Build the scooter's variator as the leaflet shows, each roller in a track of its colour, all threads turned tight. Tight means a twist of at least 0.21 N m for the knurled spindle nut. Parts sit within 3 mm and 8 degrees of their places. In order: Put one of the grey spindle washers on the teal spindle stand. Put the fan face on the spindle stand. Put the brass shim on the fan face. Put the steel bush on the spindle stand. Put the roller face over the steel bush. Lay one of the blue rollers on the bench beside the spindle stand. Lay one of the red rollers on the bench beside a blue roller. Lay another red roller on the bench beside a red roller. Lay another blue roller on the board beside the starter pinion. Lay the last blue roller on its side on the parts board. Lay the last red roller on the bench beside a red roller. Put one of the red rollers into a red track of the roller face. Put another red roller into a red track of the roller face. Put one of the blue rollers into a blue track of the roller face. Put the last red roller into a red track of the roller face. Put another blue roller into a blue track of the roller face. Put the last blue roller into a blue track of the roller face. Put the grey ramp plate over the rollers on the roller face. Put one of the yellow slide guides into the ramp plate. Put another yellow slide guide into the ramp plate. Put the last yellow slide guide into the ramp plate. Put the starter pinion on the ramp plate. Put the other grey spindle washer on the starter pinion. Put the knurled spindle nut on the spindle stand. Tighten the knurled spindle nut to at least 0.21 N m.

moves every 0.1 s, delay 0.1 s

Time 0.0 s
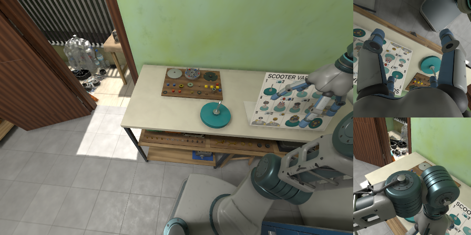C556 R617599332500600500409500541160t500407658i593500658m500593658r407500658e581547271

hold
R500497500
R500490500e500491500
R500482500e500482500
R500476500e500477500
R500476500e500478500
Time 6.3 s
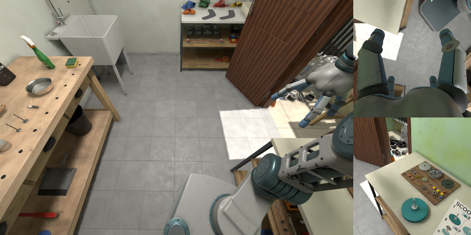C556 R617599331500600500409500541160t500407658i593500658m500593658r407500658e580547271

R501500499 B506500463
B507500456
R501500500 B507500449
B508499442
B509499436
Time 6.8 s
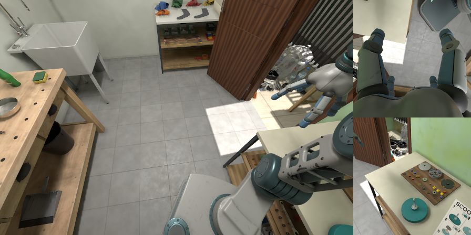C556 R618598331500600500409500541160t500407658i593500658m500593658r407500658e581547271

B510499432
B511499428
B512499424
R501500500 B512499421
B512499420
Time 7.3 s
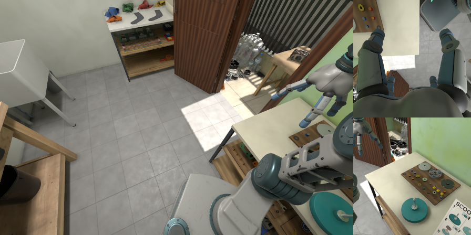C556 R618599331500600500409500541160t500407658i593500658m500593658r407500658e579547271

B512499420
B512499420
B511499421
B511499423
B511499426
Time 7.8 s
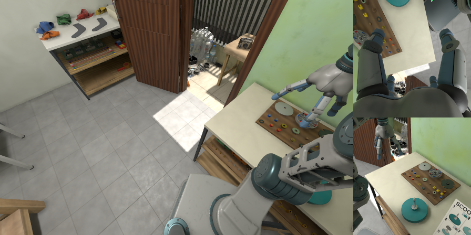C556 R618598331500600500409500541160t500407658i593500658m500593658r407500658e579547271

B511499430
B510499436
B508499441
B507499447
B507499454
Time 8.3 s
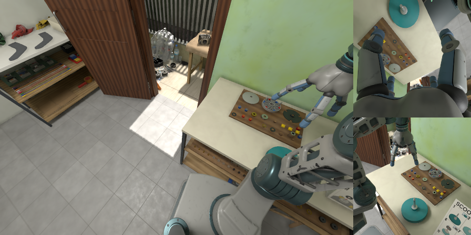C556 R618598331500600500409500541160t500407658i593500658m500593658r407500658e580547271

R499500500 B506499462
B505499470
B503499477
B502499485
R499500501
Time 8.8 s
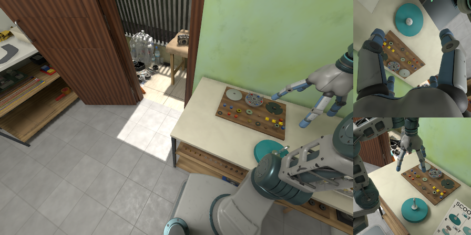C556 R617599331500600500409500541160t500407658i593500658m500593658r407500658e581547271

B509499499
B523499501
B534500503
B536500506
B527500505
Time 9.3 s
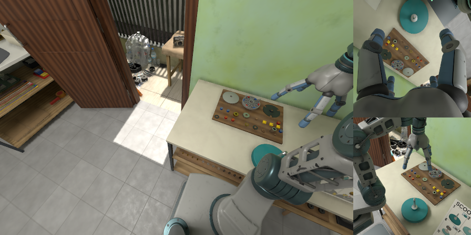C556 R617599331500600500409500541160t500407658i593500658m500593658r407500658e580547270

hold
hold
hold
hold
hold
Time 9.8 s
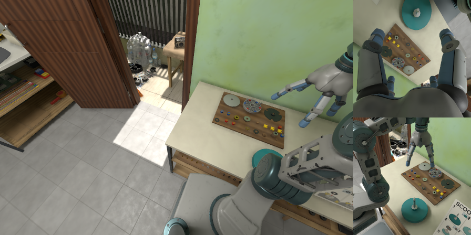C556 R617599332500600500409500541160t500407658i593500658m500593658r407500658e581547271

hold
hold
hold
hold
hold
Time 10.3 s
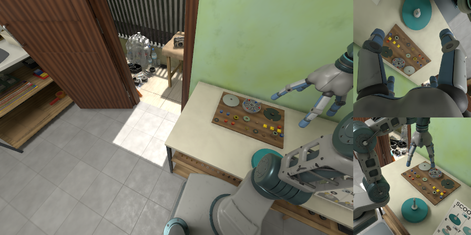C556 R617599332500600500409500541160t500407658i593500658m500593658r407500658e581547271

hold
Ri506500497r494500497
Ri517500491r483500491
Ri519500490r481500490
Ri521500487r479500487
Ri517500488r483500488
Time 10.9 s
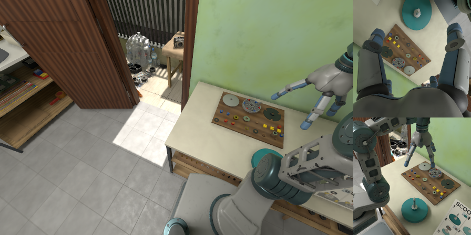C556 R617599332500600500409500541160t500407658i615500645m500593658r385500645e581547271

hold
Ri506500494r494500494
hold
R500501500
R502507505500502500500
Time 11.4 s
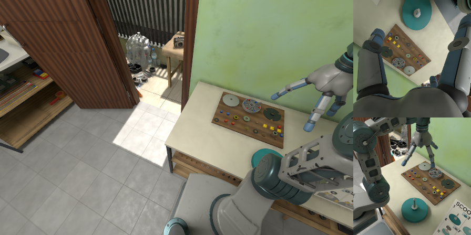C556 R617599332500600500409500542160t500407658i624500638m500593658r376500638e581547271

R507522514500505500500e509500508
R511544524500509500500e517501515
R512564530500513500500e522504521
R508579530500516500500e524507525
R503587525501518500500e524510527
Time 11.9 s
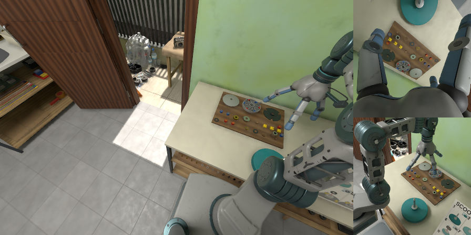C556 R622624344500600499418500558160t500407658i624500638m500593658r376500638e590549280

R498586516501517500500e521512525
R494575507501515499500e516512521
R492556500501511499500e510510515
R494533498501507500500
R497514499
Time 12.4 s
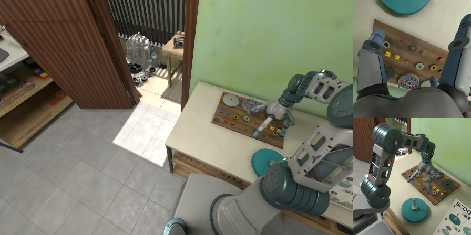C556 R620658347500600499434501575160t500407658i624500638m500593658r376500638e597554291

R500503500501501500500
R500500500
hold
hold
R500501500t500512500m500488500
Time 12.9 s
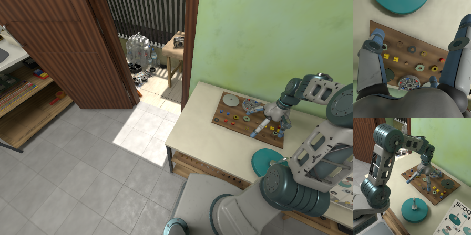C556 R619659347500600500435500576160t500407658i624500638m500593658r376500638e597554291

R500504500
R499516500t500511499m500489499
R499527500t500510499m500490499
R500526500t500512500m500489500
R500517500t500512500m500488500
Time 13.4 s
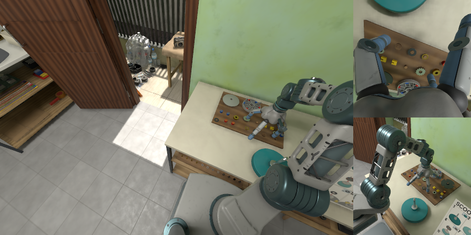C556 R619668347500600500435500576130t500426657i624500638m500575657r376500638e599557295

R500507499t500513500m500488500
Rt500512500m500488500
Rt500512500m500488500
Rt500512500m500488500
Rt500512500m500488500
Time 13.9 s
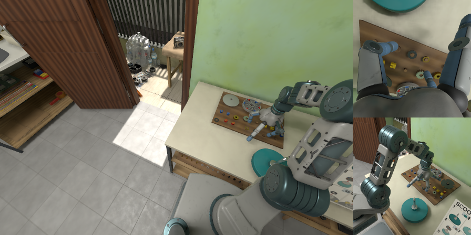C556 R619670347500600500435500576093t500446657i624500638m500558658r376500638e599558296

Rt500512500m500488500
Rt500512500m500488500
Rt500512500m500488500
Rt500512500m500487500
Rt500512500m500487500
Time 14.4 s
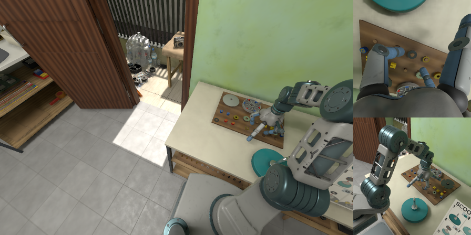C556 R619670347500600500435500576056t500465658i624500638m500540658r376500638e599558296

Rt500510500m500487500
Rt500505500m500489500
Rt500503500m500494500
Rt500503499m500496498
R500503500t500501499m500498499
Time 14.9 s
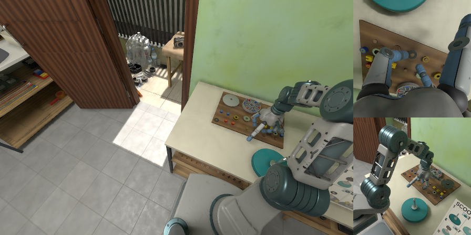C556 R619670347500600500435500576030t500476657i624500638m500525657r376500638e599558296

R500508500t500501500m500499500
R500513500t500499501
R499515500
R499514500
R500510500
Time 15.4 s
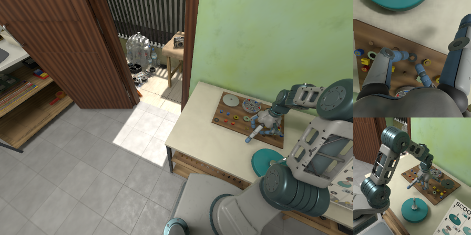C556 R619676347500600500435500576031t500475658i624500638m500525657r376500638e600560300

R500506500
hold
hold
R500500500500499500500
hold
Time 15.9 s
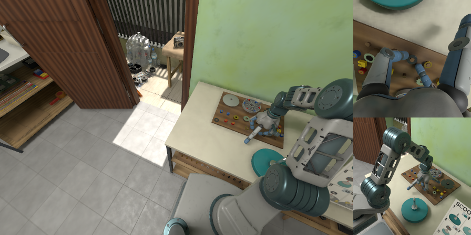C556 R619677347500600500434500575031t500475658i624500638m500525657r376500638e601561301

hold
Rt500506500m500495500
hold
Rt500506500m500495500
Rt500506500m500495500
Rt500506500m500495500
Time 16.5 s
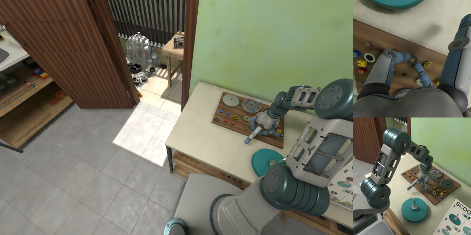C556 R619677347500600500434500575019t500482658i624500638m500520657r376500638e601561301

Rt500506500m500495500
Rt500506499m500495500
Rt500506499m500495500
Rt500501499m500499499
R500501500t500504498i499500501m500495497r501500501
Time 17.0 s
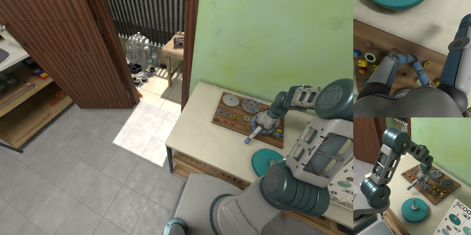C556 R619677347500600500434500575008t500488658i623500639m500515658r377500639e600560300

Ri496500503r504500503
Ri495500504r505500504
Rt500504498i494500505r506500505
Ri493500505r507500505
hold
Ri495500504r505500504
R500497500
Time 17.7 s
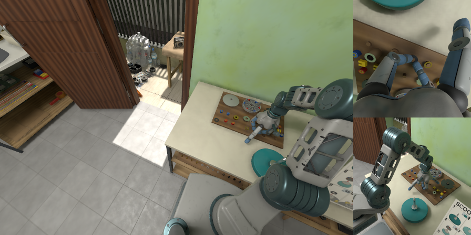C556 R619677347500600500434500575008t500488658i614500646m500515658r386500646e601561300

R500490500
R500479499
R500467498
R501462488
R502463473
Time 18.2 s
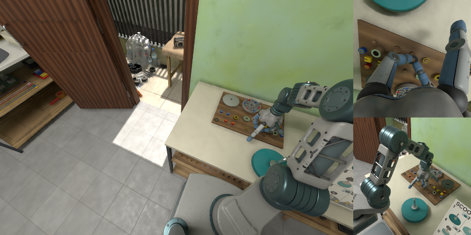C556 R619665345500600500434500575008t500488658i612500648m500515658r388500648e598555292

R503468458
R503472448500500500500
R504475444
R504476442
R504478444
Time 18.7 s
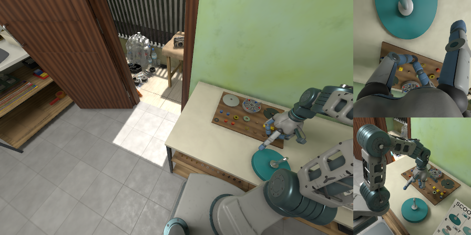C556 R621650319501600501434500575008t500488658i612500648m500515658r388500648e592548263

R503480448
R503483456e489501456
R503487464
R502495476
R500503489
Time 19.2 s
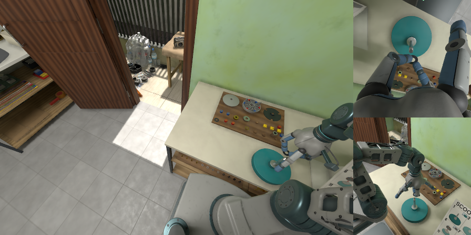C556 R622642298500600501434500575008t500488658i612500648m500515658r388500648e586548243

R500506498
hold
hold
R500500500
hold
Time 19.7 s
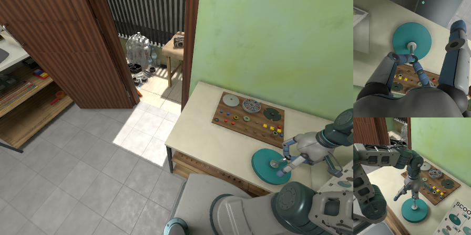C556 R622643297500600500434500575008t500488658i612500648m500515658r388500648e586548243

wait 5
R501503499
R502507499
R502508499
R501507500
hold
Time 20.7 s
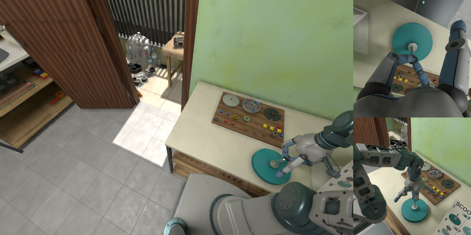C556 R623646297500600500434500575008t500488658i612500648m500515658r388500648e587547244

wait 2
Rt500503498m500495497
Rt500498499i505500496m500499499r495500496
Rt500494500i510500492m500503500r490500492
Rt500492500i511500491m500505500r489500491
hold
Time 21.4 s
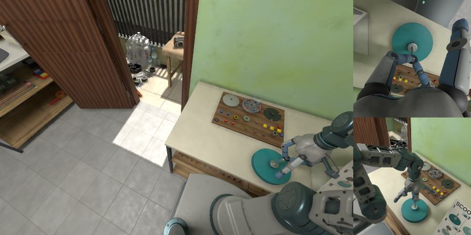C556 R623647297500600500434500575013t500484657i619500643m500516657r381500643e587547244

Rt500497500
hold
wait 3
Rt500494500m500507500
hold
Rt500495500m500505500
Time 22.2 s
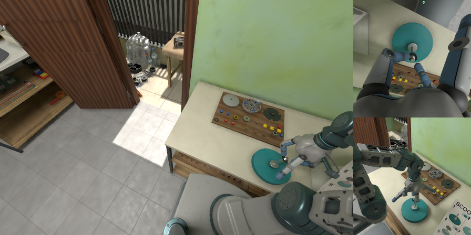C556 R623647297500600500434500575030t500476657i624500638m500524657r376500638e587547244

hold
R499503500
R499507500
R499510500
R500510500
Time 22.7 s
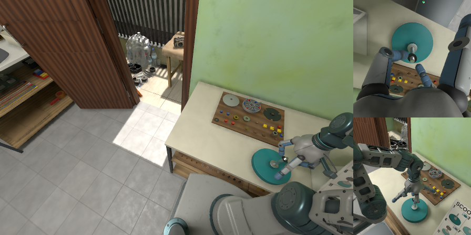C556 R623650297500600500434500575034t500474657i624500638m500526657r376500638e588547245

R500508500
hold
hold
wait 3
Rt500496500m500504500
hold
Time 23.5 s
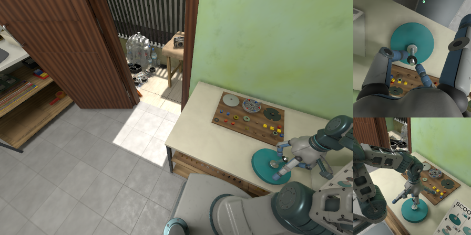C556 R623651297500600500434500575035t500473657i624500638m500527657r376500638e589547246

hold
hold
Rm500501500
hold
R500502501e505499500
R500506501e507499501
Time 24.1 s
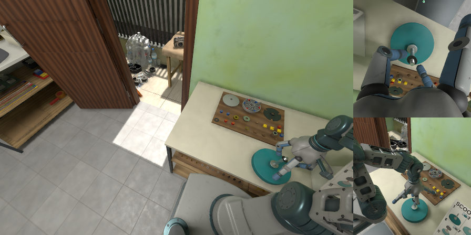C556 R623652297500600500434500575042t500470657i624500638m500530658r376500638e589547246

R500510500e508500504
R500513500e509500505
R500513500e509500505
R500510500e506501504
R500506500e503501502
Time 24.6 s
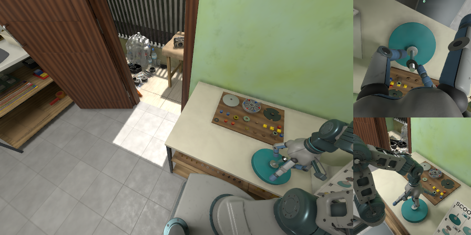C556 R623658297500600500434500575042t500470657i624500638m500530658r376500638e593547249

hold
hold
hold
Rt500508500i494500505m500492500r506500505
Ri485500512r515500512
Ri487500510m500493500r513500510
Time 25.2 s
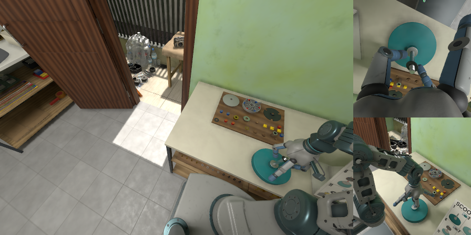C556 R623658297500600500434500575031t500476658i618500643m500525658r382500643e594547249

Ri484500511r516500511
Ri483500510r517500510
Ri483500509r517500509
Ri483500508r517500508
Ri482500507r518500507
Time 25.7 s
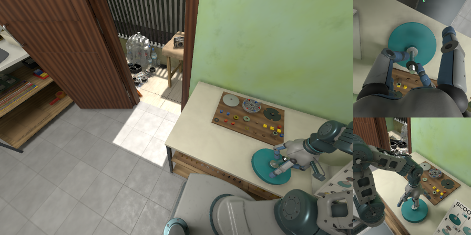C556 R623658297500600500434500575026t500478657i594500658m500522658r406500658e594547249

Ri482500506r518500506
Ri482500505r518500505
Ri481500504r519500504
Ri481500503r519500503
Ri481500502r519500502
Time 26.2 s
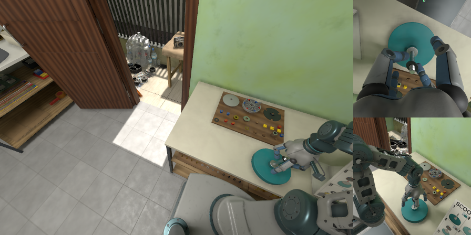C556 R623658297500600500434500575026t500478657i566500666m500522658r434500666e594547249

Ri507500497r493500497
Ri483500500r517500500
Ri481500500r519500500
Ri481500500r519500500
Ri484500498r516500498
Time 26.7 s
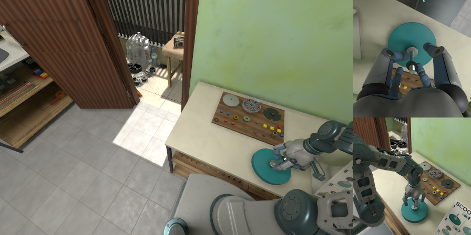C556 R623658297500600500434500575026t500478657i545500666m500522658r455500666e594547249

Ri489500498r511500498
Ri490500498r510500498
Ri492500497r507500498
Rr506500498
Ri495500497r505500497
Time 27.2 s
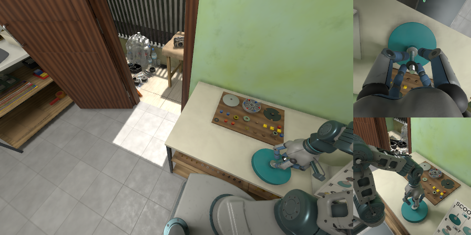C556 R623658297500600500434500575026t500478657i530500662m500522658r469500663e594547249

Ri495500497r505500497
Ri494500497r504500497
Ri494500497r505500497
R500499500r505500497
R500496500
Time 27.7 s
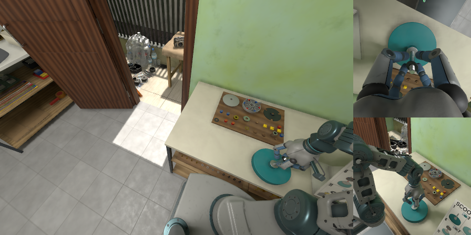C556 R623658297500600500434500575026t500478657i523500658m500522658r477500658e594547249

R500493500i499500499
R500490500
R499491500e501500493
R499499500
R500507500
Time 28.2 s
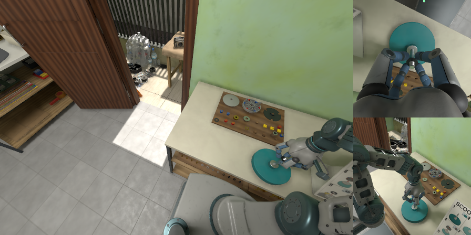C556 R622655297500600500434500575026t500478657i522500658m500522658r478500658e593547246

R500510501
R500508500
R500504499
hold
hold
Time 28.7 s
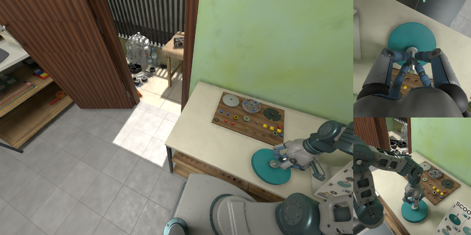C556 R623658297500600500434500575026t500478657i522500658m500522658r478500658e595548248

Rt500494500i537500507m500506500r463500507
Rt500488500i595500486m500517500r405500486
Rt500475500m500529500
Rt500469501m500536500
Rt500463500i522500487m500533501
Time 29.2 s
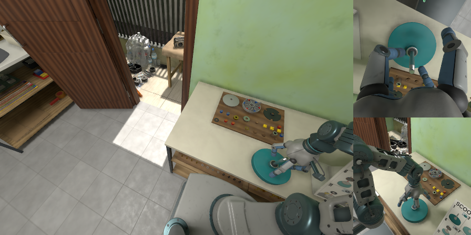C556 R623658297500600500434500575088t500447659i613500646m500554658r386500647e594548248

Rt500463500i511500492m500538499r487500490
Rt500465499i508500493m500530500
Ri506500495m500520499
Rt500490499m500510500
Rm500507499
